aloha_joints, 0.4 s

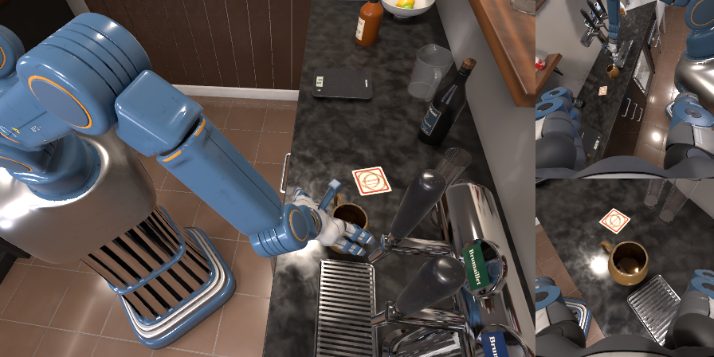R joints 44 36 -19 94 74 41 -36, 439 -564 1132, 68 10 -73, 12 -99 -2, 115, tips 0 -88 104, 15 85 109, -15 85 109. L joints -9 7 -5 97 38 82 -36, 390 63 1504, -10 -84 -54, -85 35 -38, 115, tips 0 72 116, 15 -71 117, -15 -71 117. Torso joints 409. Camera 177 -756 1715, 30 50 -81, 80 -59 -6
[-0.149, 0.122, -0.080, 1.695, 0.670, 1.439, -0.634, 1.00, 0.000, 0.072, 0.116, 0.015, -0.071, 0.117, -0.015, -0.071, 0.117, 0.766, 0.620, -0.324, 1.644, 1.290, 0.711, -0.624, 1.00, 0.000, -0.088, 0.104, 0.015, 0.085, 0.109, -0.015, 0.085, 0.109, 0.409]

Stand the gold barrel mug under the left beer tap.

[-0.149, 0.122, -0.080, 1.694, 0.669, 1.439, -0.635, 1.00, 0.000, 0.072, 0.116, 0.015, -0.071, 0.117, -0.015, -0.071, 0.117, 0.781, 0.722, -0.308, 1.537, 1.321, 0.687, -0.623, 1.00, 0.000, -0.087, 0.104, 0.015, 0.087, 0.106, -0.015, 0.087, 0.106, 0.409]
